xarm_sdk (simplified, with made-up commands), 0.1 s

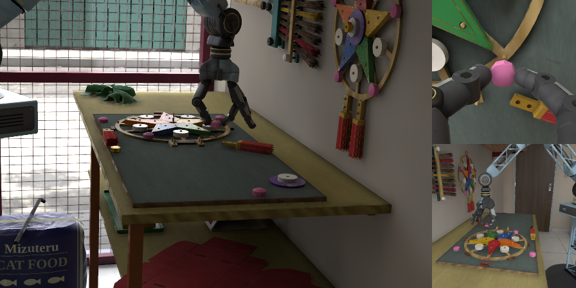R 748 -124 76, -1 0 -100, 73 -68 0, 24, tips 0 -26 176, 30 95 176, 0 21 177, -30 101 174. Base. Camera -670 -1577 517, 68 69 -25, 72 -69 5
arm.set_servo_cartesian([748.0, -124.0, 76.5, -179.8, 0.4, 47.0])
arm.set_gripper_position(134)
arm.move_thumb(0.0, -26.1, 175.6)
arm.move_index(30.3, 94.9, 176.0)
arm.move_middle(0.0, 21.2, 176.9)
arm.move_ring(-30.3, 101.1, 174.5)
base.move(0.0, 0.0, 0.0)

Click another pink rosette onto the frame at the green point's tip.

arm.set_servo_cartesian([752.1, -121.6, 63.0, -180.2, 0.0, 47.3])
arm.set_gripper_position(51)
arm.move_thumb(0.0, -14.4, 171.3)
arm.move_middle(0.0, 5.5, 171.0)
arm.move_ring(-30.3, 107.1, 170.2)
base.move(0.3, 0.0, 0.0)
